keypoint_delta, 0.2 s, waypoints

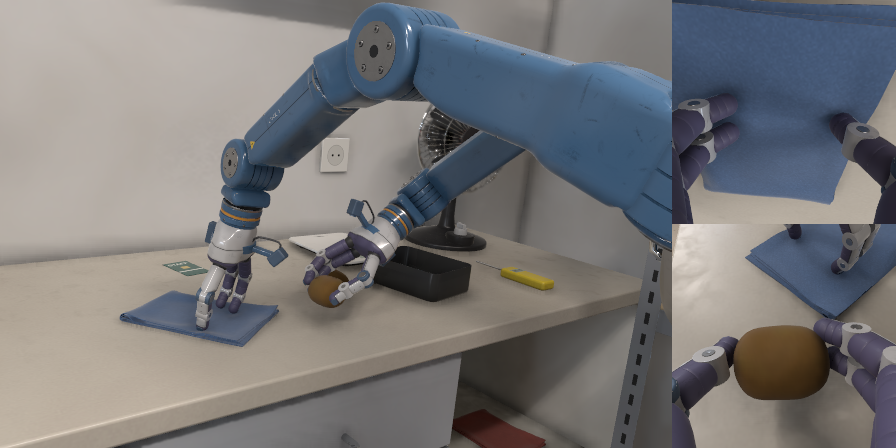R 8 317 984, -66 62 -42, -54 0 84, 55, tips 0 -40 146, 12 29 146, -12 36 146. L -153 352 938, -19 98 9, -27 3 -96, 66, tips 0 42 145, 12 -41 147, -12 -41 146. Camera 372, 2 21 98, 100 -8 0

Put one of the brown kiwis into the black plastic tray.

R523472518494504515511505490t500508499i500494499m500492499 L499504500499501496502500505t500502501i500498500m500500500
